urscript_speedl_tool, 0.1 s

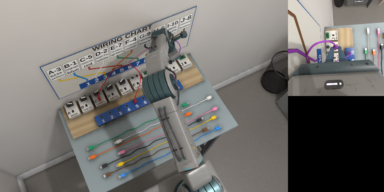R 167 1175 783, 39 90 20, 46 0 -89, 14. Base. Camera 1358, 1 90 43, 100 -1 0

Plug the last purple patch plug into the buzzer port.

speedl(in_tool([-0.096, -0.022, 0.186, 0.02, 0.47, 0.08]), a=5)
rq_move(255)
set_base([0.000, 0.000, 0.00])
